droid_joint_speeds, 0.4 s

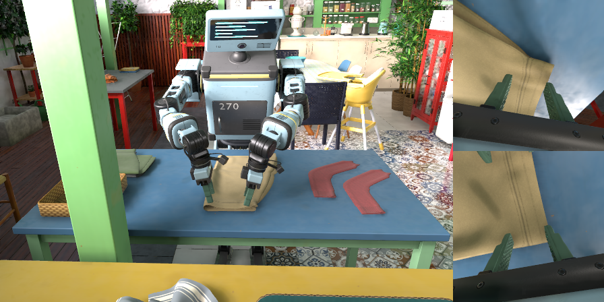R joints 106 12 -84 46 90 -78 -57, 661 -96 46, 1 21 -98, 100 0 1, 52. L joints 110 1 -101 35 -72 72 -60, 660 35 36, -1 -25 -97, 100 -1 -1, 53. Torso joints 405. Base. Camera 1737 24 663, -92 -5 -38, -5 100 -2

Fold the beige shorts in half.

[-0.07, -0.03, 0.00, -0.05, -0.03, 0.06, -0.03, 0.52, -0.10, -0.09, 0.00, -0.19, -0.01, -0.04, -0.10, 0.52, 0.000, 0.000, 0.000, 0.000]
